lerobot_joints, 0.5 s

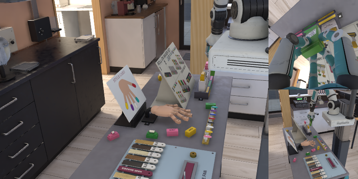R joints 62 29 131 -2 10 -69, 259 -373 225, 8 -16 -98, 98 17 5, 19, tips 0 -21 146, 31 -10 146, 8 14 146, -9 14 145, -31 -10 146. Torso joints 901. Base. Camera -51 1180 725, 43 -81 -40, -89 -45 -6
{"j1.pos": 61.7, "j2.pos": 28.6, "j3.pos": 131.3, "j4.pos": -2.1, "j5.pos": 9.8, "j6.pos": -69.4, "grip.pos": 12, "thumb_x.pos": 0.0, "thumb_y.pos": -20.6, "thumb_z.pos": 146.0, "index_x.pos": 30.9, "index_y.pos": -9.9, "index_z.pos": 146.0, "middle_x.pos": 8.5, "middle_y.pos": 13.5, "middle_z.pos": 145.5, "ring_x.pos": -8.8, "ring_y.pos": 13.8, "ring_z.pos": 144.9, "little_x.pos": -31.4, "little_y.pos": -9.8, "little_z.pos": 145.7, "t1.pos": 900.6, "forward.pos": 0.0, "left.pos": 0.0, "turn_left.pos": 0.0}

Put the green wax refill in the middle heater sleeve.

{"j1.pos": 58.5, "j2.pos": 37.9, "j3.pos": 109.3, "j4.pos": -0.1, "j5.pos": 32.5, "j6.pos": -64.6, "grip.pos": 3, "thumb_x.pos": 0.0, "thumb_y.pos": -4.8, "thumb_z.pos": 137.8, "index_x.pos": 9.2, "index_y.pos": -4.7, "index_z.pos": 136.2, "middle_x.pos": 1.5, "middle_y.pos": -4.4, "middle_z.pos": 134.5, "ring_x.pos": -2.9, "ring_y.pos": -2.2, "ring_z.pos": 134.9, "little_x.pos": -10.3, "little_y.pos": -4.8, "little_z.pos": 135.7, "t1.pos": 900.7, "forward.pos": -0.1, "left.pos": -0.2, "turn_left.pos": 0.0}
